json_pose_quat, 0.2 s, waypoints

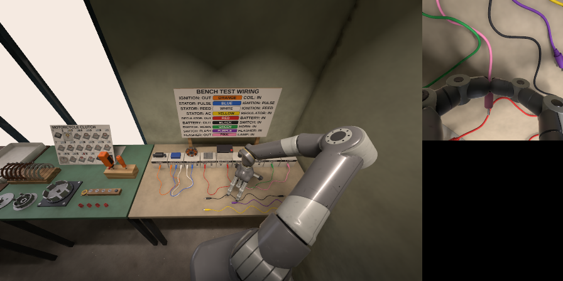R 473 -170 57, -3 2 -100, -63 78 3, 0, tips 0 -15 158, 30 107 170, 0 6 160, -30 115 166. Base. Camera 20 138 907, 71 -17 -68, -23 -97 0
{"arm": {"position": [0.473, -0.170, 0.057], "rotation": [0.010, 0.333, -0.943, -0.013], "gripper": 0.000, "thumb": [0.000, -0.015, 0.158], "index": [0.030, 0.107, 0.170], "middle": [0.000, 0.006, 0.160], "ring": [-0.030, 0.115, 0.166]}, "base": [0.000, 0.000, 0.000]}

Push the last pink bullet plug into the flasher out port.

{"arm": {"position": [0.488, -0.207, 0.069], "rotation": [0.014, 0.224, -0.974, -0.013], "thumb": [0.000, -0.006, 0.153], "index": [0.030, 0.106, 0.171], "middle": [0.000, -0.009, 0.150], "ring": [-0.030, 0.114, 0.166]}, "base": [0.000, 0.000, 0.001]}
